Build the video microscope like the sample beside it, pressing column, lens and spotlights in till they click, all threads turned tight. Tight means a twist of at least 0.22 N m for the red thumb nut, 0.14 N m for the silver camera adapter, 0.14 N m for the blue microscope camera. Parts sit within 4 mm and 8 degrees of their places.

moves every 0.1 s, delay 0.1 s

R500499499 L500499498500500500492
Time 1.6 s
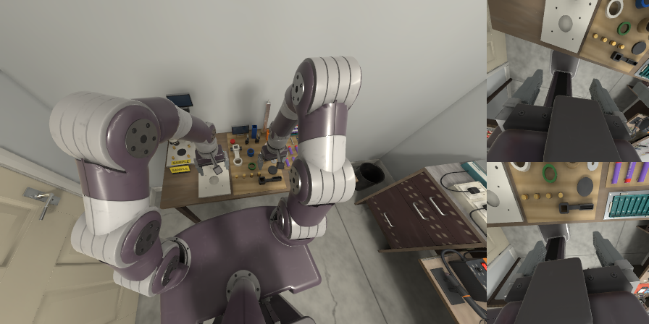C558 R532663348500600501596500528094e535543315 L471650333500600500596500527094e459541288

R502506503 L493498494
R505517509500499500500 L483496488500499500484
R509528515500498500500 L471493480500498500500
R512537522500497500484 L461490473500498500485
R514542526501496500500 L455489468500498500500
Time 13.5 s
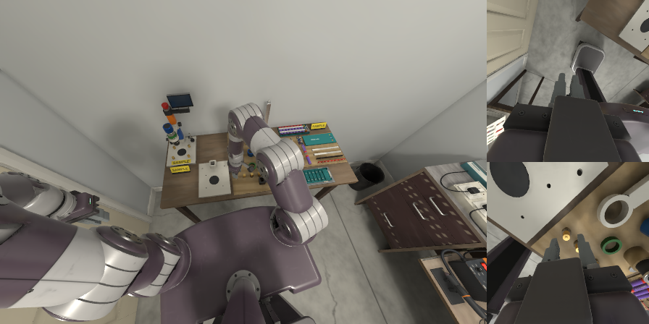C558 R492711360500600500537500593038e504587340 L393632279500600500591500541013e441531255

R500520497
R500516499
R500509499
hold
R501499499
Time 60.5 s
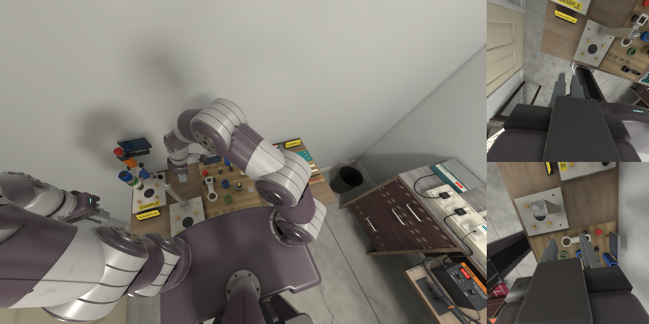C558 R435664335476597494474500597044e492560310 L393632279500600500591500541013e442531255

R536520537499502508505
R536521537498502508500
R536522538498502508500
R536523538499502508500
R535523537499502508500
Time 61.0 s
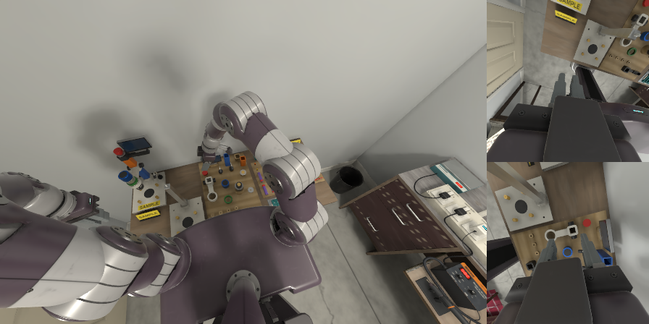C558 R454675356462592491478500598049e503568326 L393632279500600500591500541013e441531255

R534523537499502508500
R534524537499502508500
R534525537499502508500
R533525537499502508500
R531525536500502508500
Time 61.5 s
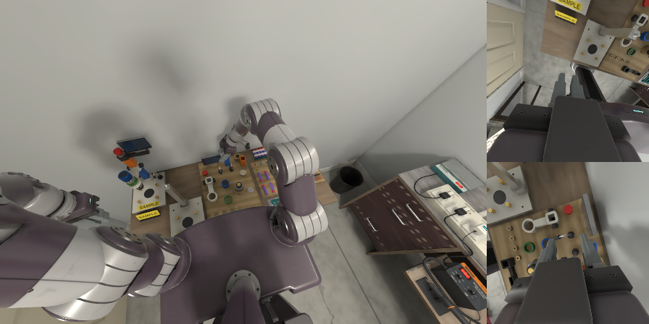C558 R471688376449585490482501598049e517584341 L393632279500600500591500541013e441531255

R527525532500502507500
R518522523500501505500
R506517512500501503500
R498511504
hold
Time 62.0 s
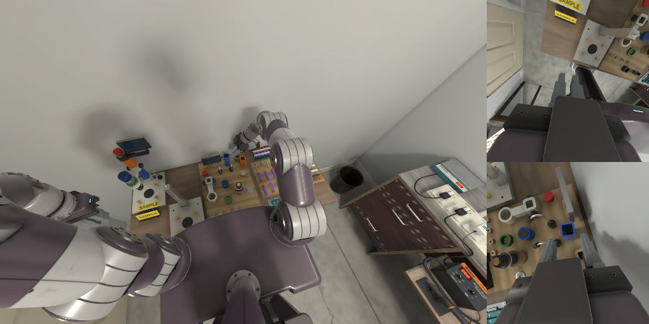C558 R482700390439579490484500599049e526603349 L393632279500600500591500541013e441531254

R499500499
hold
hold
R497503499
R492509497500499501500
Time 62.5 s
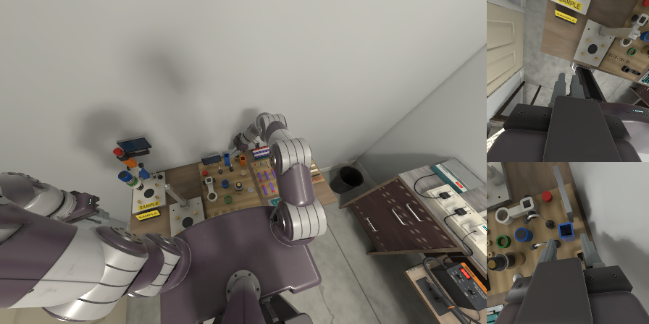C558 R482701391439579491485500599049e526605350 L393632279500600500591500541013e441531255

R488515496500498501500
R486517496
R487515497
R489513497
R493508498
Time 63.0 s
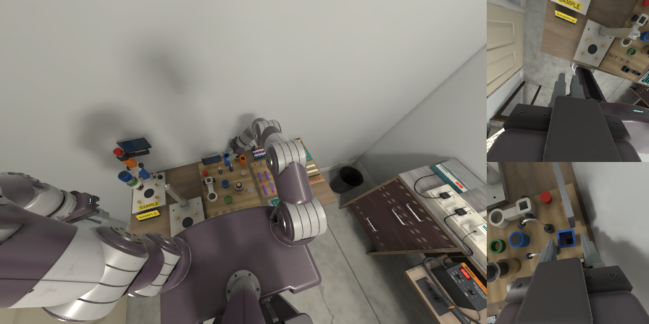C558 R476709389439578489483500598049e523612350 L393632279500600500591500541013e441531254

R498503499
hold
R501499499500500500460
R501499499500500500460
R501499499500500500460
hold
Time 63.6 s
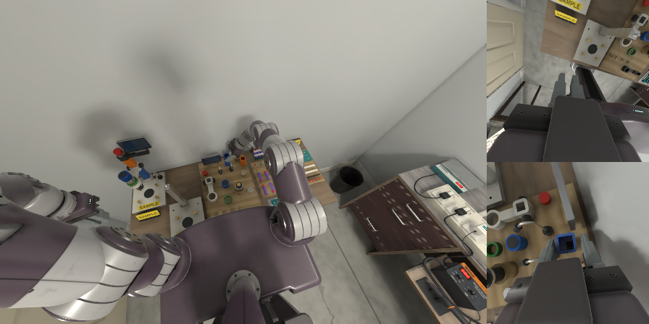C558 R474711389439579489483500599049e522615350 L393632279500600500591500541013e441531254

hold
R500499499501500500467
hold
hold
hold
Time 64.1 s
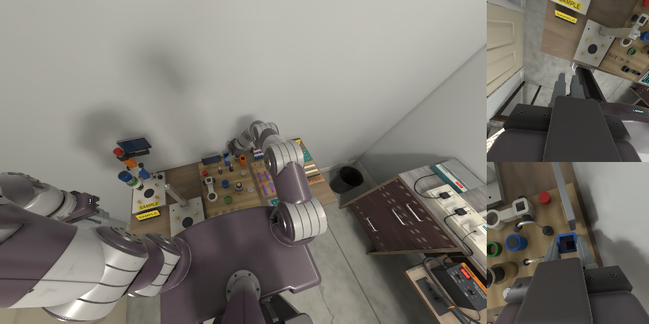C558 R474711389439579490483499599034e522615350 L393632279500600500591500541013e441531255

hold
R500485498
R500470495
R498457488500499500500
R496451479499498500500
R494448474
